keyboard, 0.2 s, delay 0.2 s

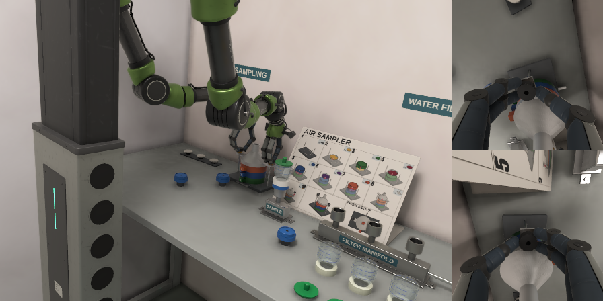R 217 452 1382, -4 100 -5, -62 -7 -78, 20, tips 0 -20 146, 12 17 147, -12 17 147. L 103 452 1494, -6 100 -3, 92 6 38, 19, tips 0 19 145, 12 -17 147, -12 -17 147. Base. Camera 582, 3 30 95, 100 -9 0

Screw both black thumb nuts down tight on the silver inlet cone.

R> f1 s1 e22 x18 thumb 0 11 -4 index 0 -7 -3 middle 0 -5 -4 L> f1 s1 e22 x18 thumb 0 -12 -5 index 0 9 -4 middle 0 7 -4
